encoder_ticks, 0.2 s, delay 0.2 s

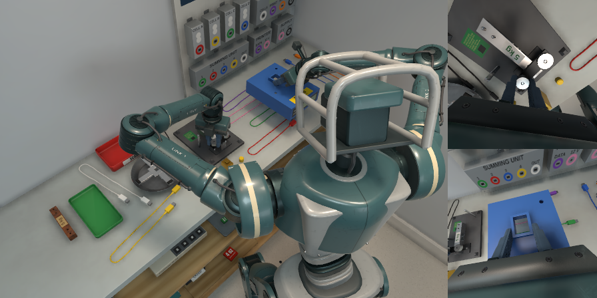R joints 115 34 -115 101 -105 42 49, 585 -73 180, 61 34 -71, 49 -87 1, 41. L joints 109 47 -118 107 -81 74 24, 446 215 65, 0 0 -100, -52 -85 0, 24. Torso joints 363. Base. Camera -384 357 1003, 64 -14 -76, -23 -97 -2
3352,2439,742,3200,850,2521,2607,41,3292,2578,709,3260,1129,2887,2320,24,363,0,0,2048

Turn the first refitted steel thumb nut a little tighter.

3353,2440,742,3201,850,2522,2607,31,3284,2580,718,3260,1124,2893,2202,0,364,0,0,2048
